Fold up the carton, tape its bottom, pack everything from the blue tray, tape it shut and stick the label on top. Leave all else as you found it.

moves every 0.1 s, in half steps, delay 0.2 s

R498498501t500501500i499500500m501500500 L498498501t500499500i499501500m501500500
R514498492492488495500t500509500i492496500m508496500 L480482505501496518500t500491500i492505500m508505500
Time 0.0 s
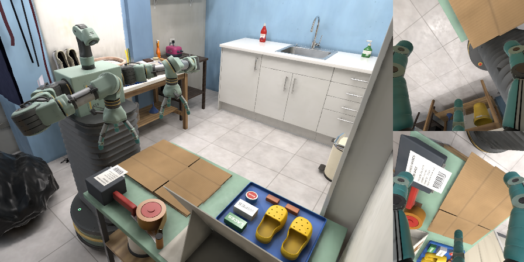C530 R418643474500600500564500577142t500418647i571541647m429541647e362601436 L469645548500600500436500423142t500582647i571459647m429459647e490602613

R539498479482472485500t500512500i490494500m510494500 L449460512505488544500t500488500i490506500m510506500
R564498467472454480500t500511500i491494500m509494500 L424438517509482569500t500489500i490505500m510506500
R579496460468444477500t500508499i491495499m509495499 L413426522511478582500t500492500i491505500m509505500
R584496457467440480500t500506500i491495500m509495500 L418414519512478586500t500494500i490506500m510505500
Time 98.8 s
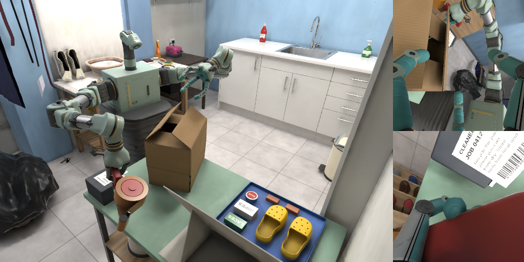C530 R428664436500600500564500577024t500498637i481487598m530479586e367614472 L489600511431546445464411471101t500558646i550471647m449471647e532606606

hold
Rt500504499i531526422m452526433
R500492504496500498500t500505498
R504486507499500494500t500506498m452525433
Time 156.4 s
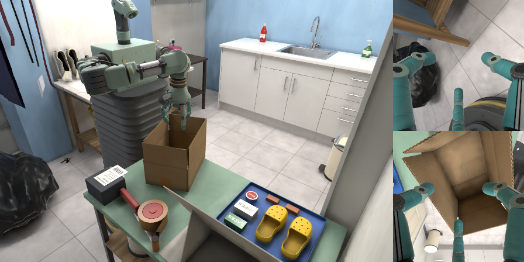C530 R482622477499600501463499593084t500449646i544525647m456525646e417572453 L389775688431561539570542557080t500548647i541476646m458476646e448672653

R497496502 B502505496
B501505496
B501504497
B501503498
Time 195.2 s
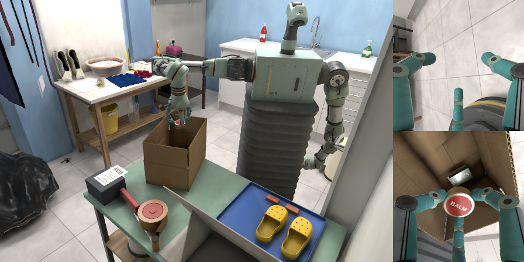C530 R482639499502600509477492597043t500471646i526515646m474515646e456589557 L685774612499561579585542468080t500548647i541476646m458476646e685672543

R512614528
R508608521
R505596513
R503576505
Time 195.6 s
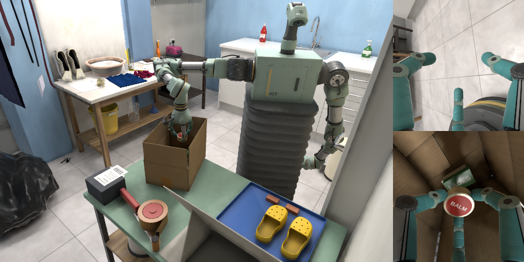C530 R483658504502600509477492597043t500471646i526515646m474515646e457593564 L685775612499561579585542468080t500548647i541476646m458476646e685672543

R503556501t500510497i488494496m512493496
R503532501t500503499i496498499m504497499
Rt500499500i501500500m499500500
Rt500498500i502501500m498501500
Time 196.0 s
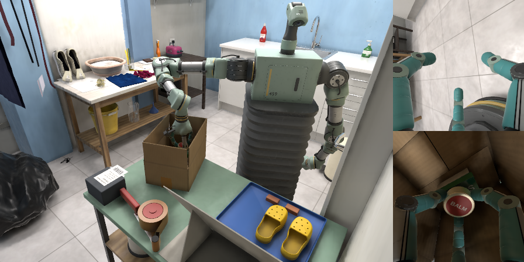C530 R484672505502600509477492597044t500471646i526515646m473516646e457593562 L685774612499561579585542468080t500548647i541476646m458476646e685672542

Rt500497500i503501500m498502500
Rt500496500i503502500m497502500
Rt500493500i505503500m495503500
hold
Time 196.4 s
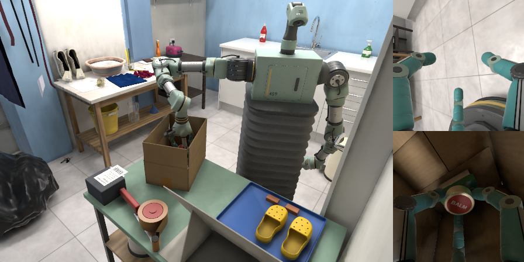C530 R484673505502600508477492597049t500468646i529516646m471517646e457593562 L685775612499561579585542468080t500548647i541476646m458476646e685672542

Ri503502500
hold
R500488500
R500436496
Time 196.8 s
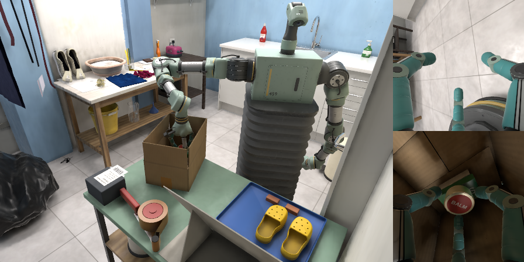C530 R484673505502600508477492597060t500462646i533519646m467519646e457593562 L685774612499561579585542468080t500548647i541476646m458476646e685672543

R498378489
R495332475
R493318460
R498322438502496499500
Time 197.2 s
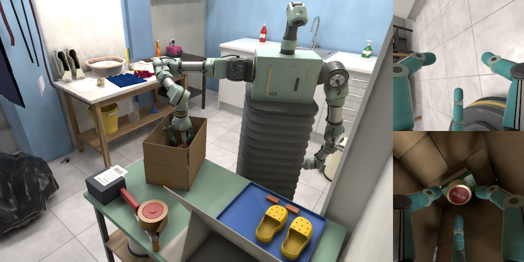C530 R483661504502600508477493597061t500462646i533519646m467520646e457593563 L685774612499561579585542468080t500548647i541476646m458476646e685672543

R515336419501488497500t500504500i497498500m503498500
R552378395499476498500t500511500i490494500m510494500
R588422378496462500500t500511500m510494500e500442332
R618462365494454501500t500510500i490494500m510494500e513440315
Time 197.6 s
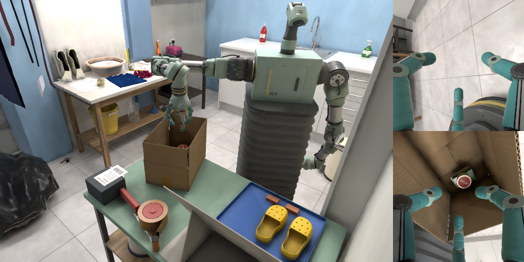C530 R483633494503600508474493596058t500464646i532519646m468519646e456588555 L685775612499561579585542468080t500548647i541476646m458476646e685672543

R630486362494452501500t500503499i496497499m505497499
R634504365495456499500t500502500i498499500m502499500
R635518366495462499500t500503500i496498499m504498499
R636530368495470499500t500508498i491495497m509494497
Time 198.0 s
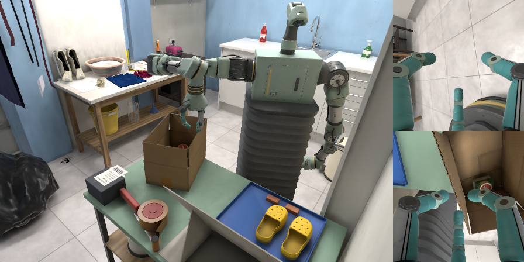C530 R501627472500600505451495587035t500474646i522512646m478513646e457578526 L685774612499561579585542468080t500548647i541476646m458476646e685672543

R633540367495478499500t500501500i499500500m501499500
R631548369496482498500t500504499i494497498m506496498
R630552370496484498500t500497502i504502502m496503502
R630552370497486499500
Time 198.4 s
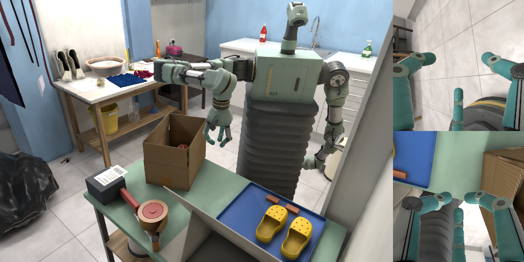C530 R523632450500600504437497577025t500479645i517510645m483510645e469576497 L685774612499561579585542468080t500548647i541476646m458476646e685672543

R630552370496486500500t500497501
R630554370496486500500
R630554370495486499500
R627554369495486499500
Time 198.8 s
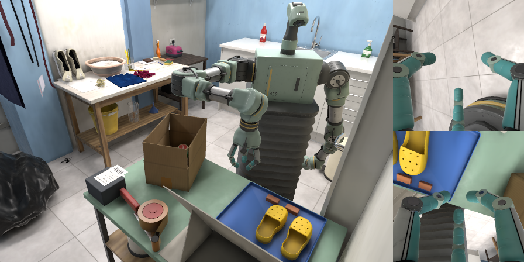C530 R544640428500600503430497572030t500476647i520511646m480512646e488580473 L685774612499561579585542468080t500548647i541476646m458476646e685672543

R624552373495486499500
R609546386496488500500
R593538405496490500500
R578532416496490500500
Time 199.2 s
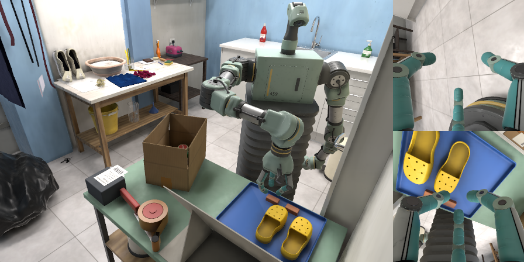C530 R566649406500600502425499566031t500476647i520512646m480512647e514585458 L685775612499561579585543468080t500548647i541476646m458476646e685672543

R557524439
R532514464
hold
hold
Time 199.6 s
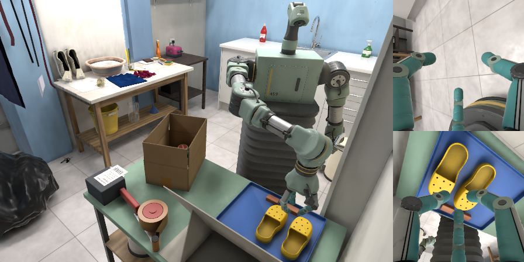C530 R579655393500600501421499562031t500476647i520512646m480512647e540589452 L685775612499561579585543468080t500548647i541476646m458476646e685672543

hold
hold
hold
hold
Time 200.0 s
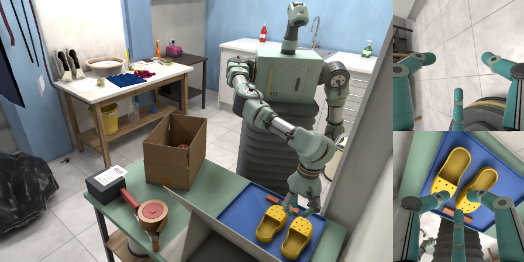C530 R580655392500600500421500562031t500476647i520512646m480512647e543590452 L685775612499561579585542468080t500548647i541476646m458476646e685672543

R498498501
hold
R497498502
hold
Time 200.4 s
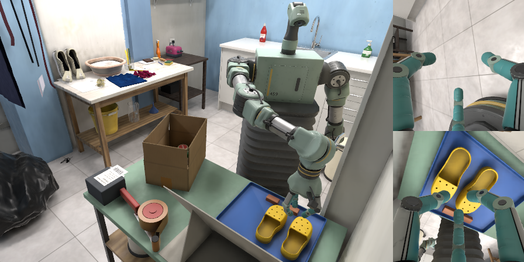C530 R580655392500600500421500562031t500476647i520512646m480512647e543590452 L685775612499561579585543468080t500548647i541476646m458476646e685672543

hold
R496560505500502500500t500504500i497498500m503498500
R495618508t500508497i491495496m510494496
R495652508500504500500t500503500i498499500m503498500
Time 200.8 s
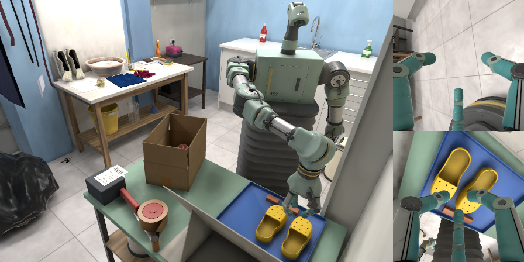C530 R580655392500600500421500562031t500476647i520512646m480512647e543590452 L685775612499561579585543468080t500548647i541476646m458476646e685672543

R497634507t500508497i490495496m510494496
R498600504t500515493i482490490m518490489
R499570505t500501500i498499500m502499500
R498540504t500502500i496498499m504497499
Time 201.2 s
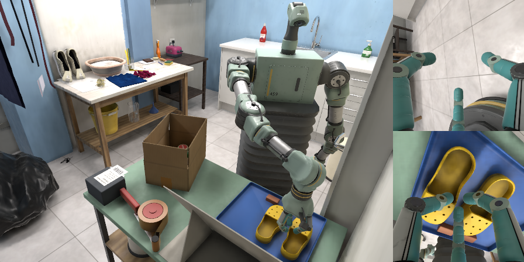C530 R579678392500600501422499563013t500484645i513507644m488507644e547603453 L685775612499561579585543468080t500548647i541476646m458476646e685672543

Rt500495505i506504507m494504507
Rt500499503
R496522505t500500503
Rt500504501i505504506m495504506
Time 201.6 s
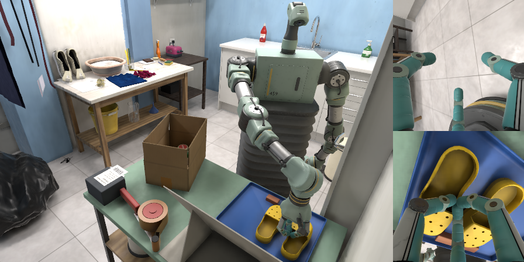C530 R579682392500600499423500563001t500487645i506502640m494501640e550607454 L685775612499561579585542468080t500548647i541476646m458476646e685672543

Rt500505500
Rt500506499
R497524507t500506499i505504505
Rt500506499m495504505
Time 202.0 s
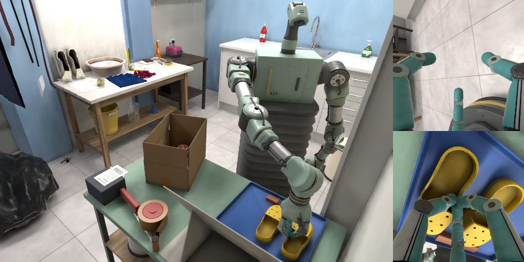C530 R579682392500600499422500563000t500489647i506501641m494501641e550607454 L685775612499561579585542468080t500548647i541476646m458476646e685672543

hold
hold
Ri506503505m494503505
Rt500503499i510505505m490505505
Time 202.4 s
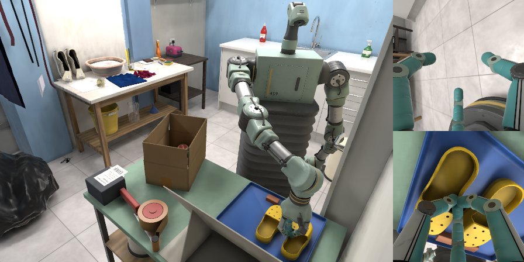C530 R579682392500600499422500563000t500491648i506502642m494502642e550607454 L685775612499561579585543468080t500548647i541476646m458476646e685672543

Rt500507497i506503503m494503503
Ri507503503m493503503
Rt500506497
Rt500516491i494495497m506496497
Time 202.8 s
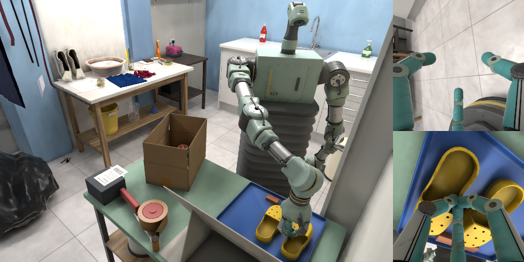C530 R579682392500600499422500563000t500492648i506503641m494502641e550607454 L685775612499561579585543468080t500548647i541476646m458476646e685672543

Rt500526482i482489486m519489486
Rt500531476i475485479m525485479
R495520508t500528479i477486482m524486482
R495510508t500524483i480488487m520488487
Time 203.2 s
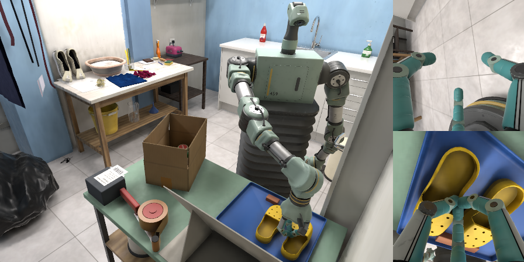C530 R579682392500600499422500563000t500495646i506503640m494503640e551607454 L685775612499561579585543468080t500548647i541476646m458476646e685672543

R492492510t500520487i484491491m516491491
R481450518502510499500t500517490i488493494m512493494
R469404530502522499500t500513493i493496497m507496497
R446374546500540500500t500512494i494497498m506497498e363428505
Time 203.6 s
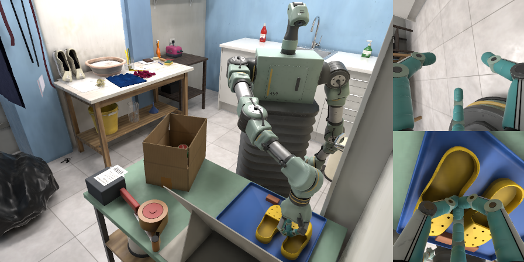C530 R579682392500600500422500563000t500495646i506503641m495503641e550607454 L685775612499561579585543468080t500548647i541476646m458476646e685672543

R425380570500558500500t500501500i507505505m493505505
R404396585500574500500t500502500i503502505m497502505
R389402596500588500500t500502499
R378400605502596499500i498499501m502499501
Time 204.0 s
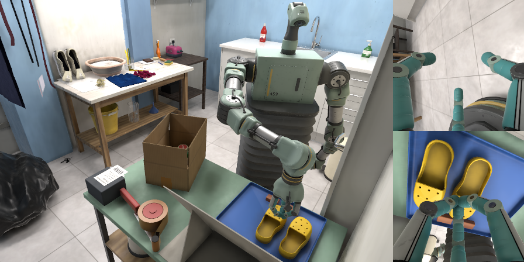C530 R570665400500600499439500579000t500494648i508505644m492504644e530597454 L685775612499561579585543468080t500548647i541476646m458476646e685672543

R373398611502602499500i496497500m504497500
R391414595502586499500i495497500m505497500
R432446561i495497500m505497500
R472474528503524501500t500506498i495497497m505497497
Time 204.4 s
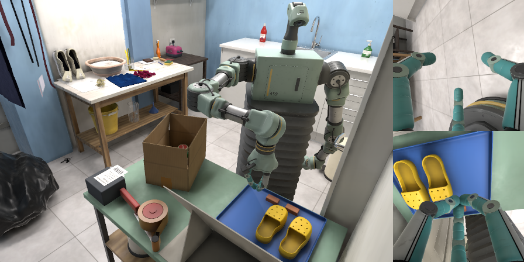C530 R551649416500600499489501599001t500494647i508505647m492505647e502590463 L685774612499561579585542468080t500548647i541476646m458476646e685672543

Rt500506497i494497496m506497496
R501496502i495497496m505497496
hold
hold
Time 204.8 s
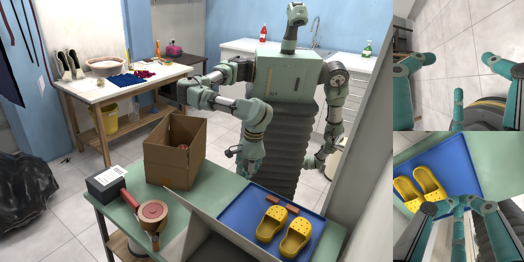C530 R545644421500600500505500600000t500494648i507504647m493504647e493587469 L685774612499561579585542468080t500548647i541476646m458476646e685672543

R542518466500462500500t500504497
R585538428500426500500t500498499i500500499m500500499
R624558396500394500500t500489499i507504499m493504499
R632560389498388501500t500486500i510506500m490506500
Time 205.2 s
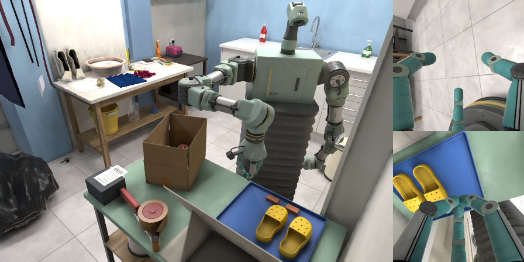C530 R547646419500600500496500600000t500494647i507504647m493504647e494587468 L685774612499561579585542468080t500548647i541476646m458476646e685672543

R621554398497396499500t500489500
R604546413497408499500
R586538426497420499500
R560526448497444499500
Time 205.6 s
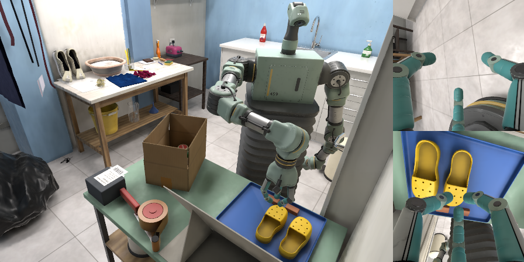C530 R569656401500600501440499580021t500481647i516509647m484509647e520589456 L685775612499561579585543468080t500548647i541476646m458476646e685672543

R533514473
hold
hold
hold
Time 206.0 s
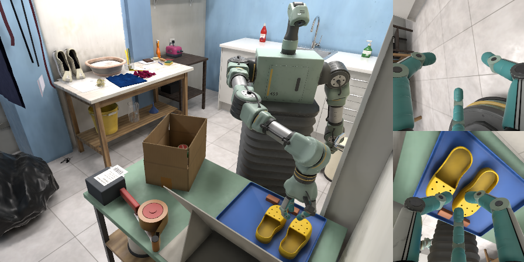C530 R579660393500600501419499558023t500480647i517510647m483510647e541592452 L685775612499561579585543468080t500548647i541476646m458476646e684672543

hold
R495540503500498500500
R493582504
R491606505
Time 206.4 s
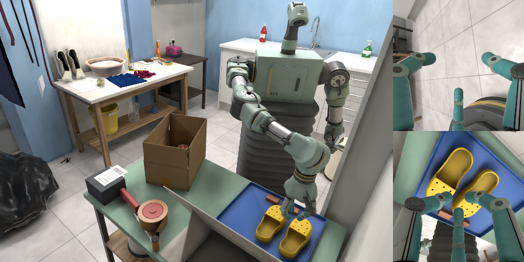C530 R578661393500600500418500558023t500480647i517510647m483510647e541592452 L685775612499561579585543468080t500548647i541476646m458476646e684672543

R495596503
R498574504
R500556504497498499500
R499544505
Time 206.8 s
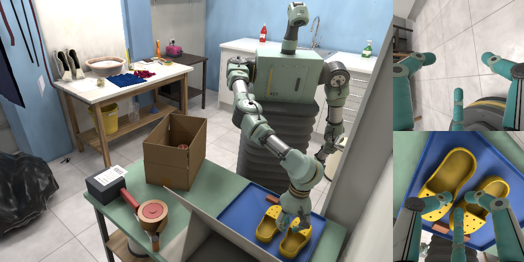C530 R577677393500600501418500557023t500480647i517510647m483510647e544601453 L685775612499561579585543468080t500548647i541476646m458476646e684672543

R498534504i499499500m501499500
R498524504500500500500t500504498i494496497m506496497
R497510502t500503500i497498500m503498500
Rt500504500i496498500m504498500
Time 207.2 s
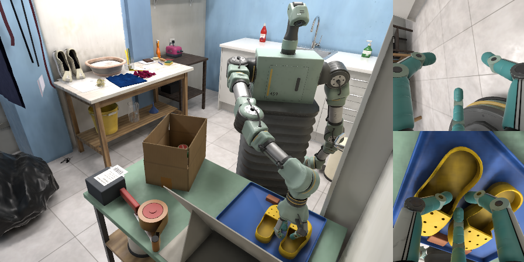C530 R578684393500600500417500556023t500480647i517510647m483510647e546607454 L685775612499561579585543468080t500548647i541476646m458476646e684672543

Ri498499501
R496500505t500504500i497498500m504497500
Rt500504500i496498500m504497500
Rt500504501m504497500
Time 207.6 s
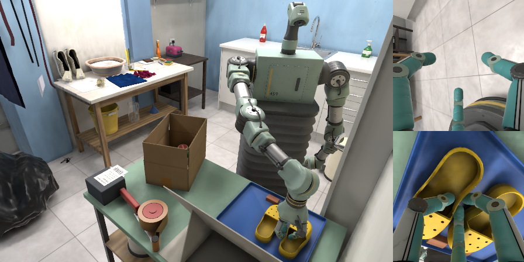C530 R577685393500600500418500557014t500484646i512507646m487508647e548608454 L685775612499561579585543468080t500548647i541476646m458476646e684672543

Rt500504501i496498501m505497500
Rt500504500i496498500m505496499
Rt500500499i496497500m506496499
Rt500503499i497498499m504497498
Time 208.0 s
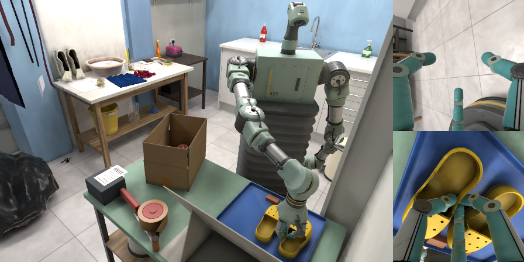C530 R577685393500600500418500557006t500489647i509506647m490507648e547608454 L685775612499561579585543468080t500548647i541476646m458476646e684672543

Rt500514492i485490489m517488488
Rt500526484i473484477m528482475
Rt500531477i466480465m534478464
R499492505t500530479i467481467m533477466
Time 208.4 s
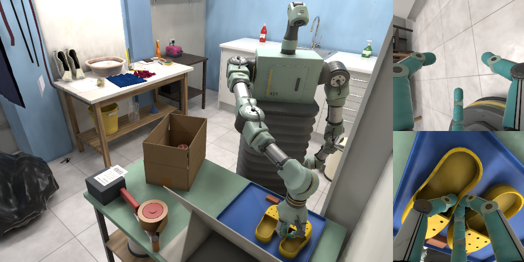C530 R577685393500600500418500557001t500490646i506504646m494506647e547608454 L685775612499561579585543468080t500548647i541476646m458476646e684672543

R499482505t500528480m533477465
R498462504
R496442505500502500500
R481414518500514500500
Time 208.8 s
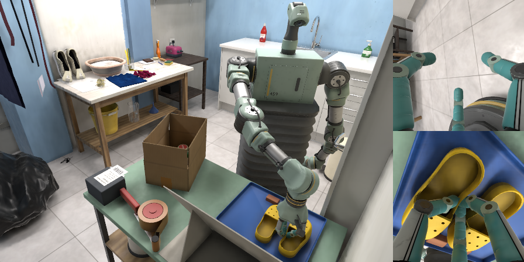C530 R577684393500600500418500557000t500492645i505504645m495507646e547608454 L685775612499561579585543468080t500548647i541476646m458476646e685672543

R460394535500530500500e397440503
R433388559499552498500
R410392579499570498500
R395402593500582500500
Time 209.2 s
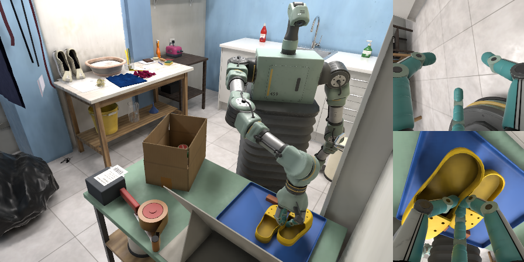C530 R574671396499600500423500564000t500492645i505504645m495507646e538600453 L685775612499561579585543468080t500548647i541476646m458476646e685672543

R390406600502588499500
R388408601502590499500
R388408601502590499500
R388410601502590499500
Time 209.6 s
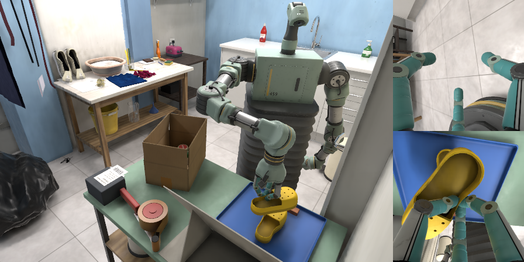C530 R557655410500600499460501591000t500492645i505504645m495507646e511591459 L685775612499561579585542468080t500548647i541476646m458476646e685672543

R388410601502590499500
R388410601502590499500
R388410601502590499500
R388412601503592501500
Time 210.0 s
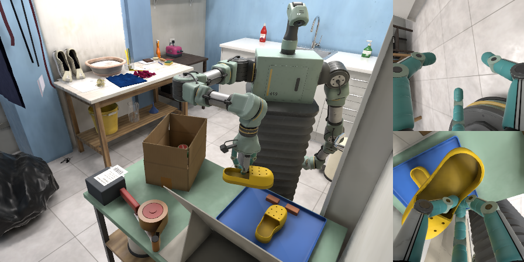C530 R539640427500600499510501600000t500492645i505504645m495507646e489584472 L685775612499561579585542468080t500548647i541476646m458476646e685672543

R386416602503592501500
R384428606503592501500
R381444608502592499500
R376464613502590499500
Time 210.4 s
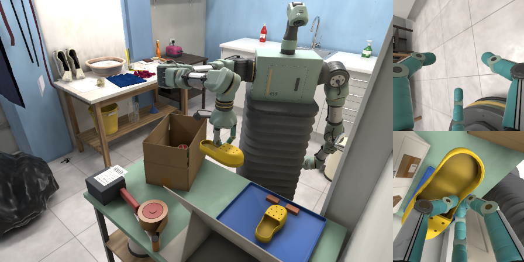C530 R520626443500600499558501581000t500492645i505504645m495507646e473579490 L685774612499561579585542468080t500548647i541476646m458476646e685672543

R373482615502590499500
R373492615502588499500
R373500615500588500500
R373500615501586502500
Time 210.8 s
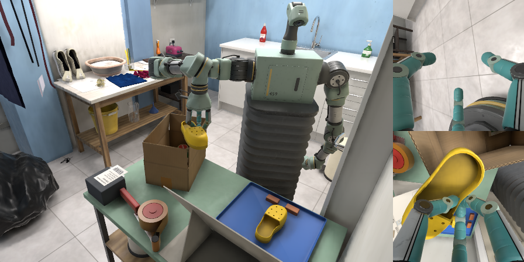C530 R499621461500600499591500542000t500492645i505504645m495507646e460579513 L685774612499561579585542468080t500548647i541476646m458476646e685672543

R376502613501584502500
R409500586501564502500
R451498550
hold
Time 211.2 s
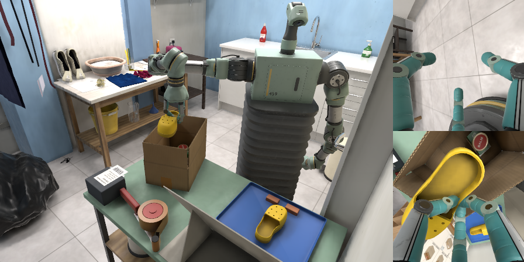C530 R477621480500600499600500494000t500492645i505504645m495507646e455583540 L685774612499561579585542468080t500548647i541476646m458476646e685672543

R499496503
hold
hold
R501538502
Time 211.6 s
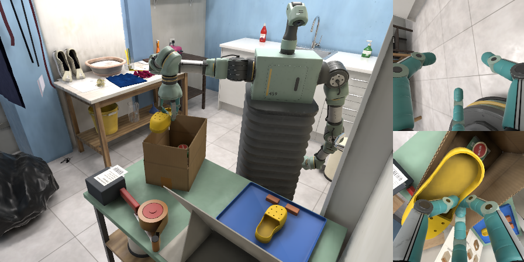C530 R473621484500600500599500484000t500492645i505504645m495507646e455584548 L685774612499561579585542468080t500548647i541476646m458476646e685672543

R503576501
R504610502
R503618501
R503620501
